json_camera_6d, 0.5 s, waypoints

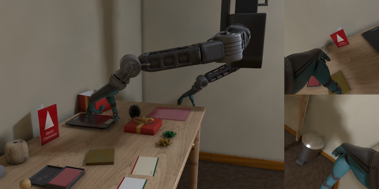R 332 89 2106, 1 97 24, -95 -6 29, 96, tips 15 -12 123, 21 106 124, 4 106 125, -13 107 122. L -146 87 1020, -1 97 26, 100 0 3, 65, tips 15 6 124, 15 -103 125, 7 -44 74, -10 -40 66. Base. Camera 1222, -1 -97 -24
{"right": {"position": [0.332, 0.089, 2.106], "rotation": [-0.298, 0.234, -0.925, -0.954, -0.059, 0.293], "gripper": 0.096, "thumb": [0.015, -0.012, 0.123], "index": [0.021, 0.106, 0.124], "middle": [0.004, 0.106, 0.125], "ring": [-0.013, 0.107, 0.122]}, "left": {"position": [-0.146, 0.087, 1.020], "rotation": [-0.029, -0.257, 0.966, 1.000, -0.002, 0.030], "gripper": 0.065, "thumb": [0.015, 0.006, 0.124], "index": [0.015, -0.103, 0.125], "middle": [0.007, -0.044, 0.074], "ring": [-0.010, -0.040, 0.066]}, "base": [0.000, 0.000, 0.000]}

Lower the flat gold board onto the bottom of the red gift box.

{"right": {"position": [0.332, 0.089, 2.106], "rotation": [-0.299, 0.233, -0.925, -0.954, -0.059, 0.293], "gripper": 0.096, "thumb": [0.015, -0.012, 0.123], "index": [0.021, 0.106, 0.124], "middle": [0.004, 0.106, 0.125], "ring": [-0.013, 0.107, 0.122]}, "left": {"position": [-0.147, 0.158, 0.990], "rotation": [-0.065, -0.251, 0.966, 0.998, -0.020, 0.062], "gripper": 0.072, "thumb": [0.015, 0.012, 0.123], "index": [0.015, -0.106, 0.124], "middle": [0.007, -0.044, 0.074], "ring": [-0.010, -0.040, 0.066]}, "base": [0.000, 0.000, 0.000]}
